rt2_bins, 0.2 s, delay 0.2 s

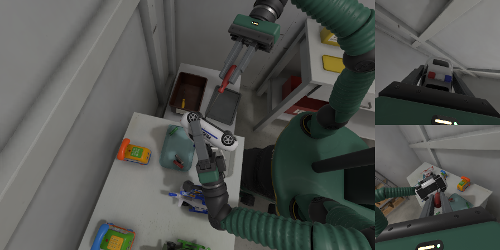R 536 8 382, 17 84 -52, 92 -32 -22, 19. L 567 136 314, 56 -73 39, 7 51 86, 79. Base. Camera 549 323 734, 10 -38 -92, -93 -36 5

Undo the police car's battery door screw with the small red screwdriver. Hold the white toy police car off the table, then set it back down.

0 127 128 128 101 55 180 254 128 128 128 128 128 128 95 128 128 128
